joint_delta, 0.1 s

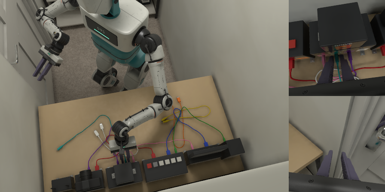R joints 29 44 -49 141 -1 -93 64, 488 -202 949, 86 -7 -50, -8 -100 0, 28. L joints 37 43 -21 92 27 -101 59, 554 463 869, 30 33 -89, 75 -66 0, 20. Torso joints 342. Base. Camera 688 590 2255, -33 -18 -93, -59 81 5

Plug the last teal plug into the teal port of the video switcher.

L508502503512504482501500 B500500500
